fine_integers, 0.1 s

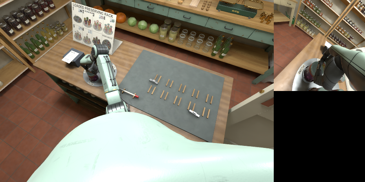R 724 127 88, 1 3 -100, 70 72 3, 9, tips 22 36 128, 24 74 130, 8 54 75, -13 52 68. Head -17 60. Camera 94 -19 796, 48 -14 -87, -29 -96 0
72378,12707,8812,11832,29073,522,882,2233,3627,12828,2387,7418,13035,807,5421,7523,-1346,5196,6779,-2892,10502

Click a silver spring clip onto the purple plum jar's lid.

72269,12685,7221,11824,29053,524,0,2311,4489,12470,2555,6480,12564,806,5382,7595,-1345,5204,6781,-2887,10502
